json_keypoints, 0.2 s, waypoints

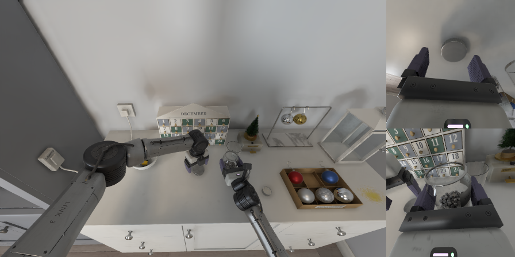R 674 -33 937, 89 46 0, 46 -89 0, 71. L 635 119 903, -1 0 -100, 73 -68 0, 84. Base. Camera 240 23 1524, 70 20 -68, 28 -96 0
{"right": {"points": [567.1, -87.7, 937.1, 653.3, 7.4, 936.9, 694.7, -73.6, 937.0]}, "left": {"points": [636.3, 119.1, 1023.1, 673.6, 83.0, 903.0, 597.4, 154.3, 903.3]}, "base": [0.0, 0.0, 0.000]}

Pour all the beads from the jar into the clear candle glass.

{"right": {"points": [573.6, -99.9, 939.9, 662.0, -9.1, 939.8, 699.0, -81.5, 939.8]}, "left": {"points": [638.3, 110.4, 1004.1, 676.3, 74.3, 884.2, 600.7, 146.2, 884.0]}, "base": [0.0, -0.1, 0.000]}
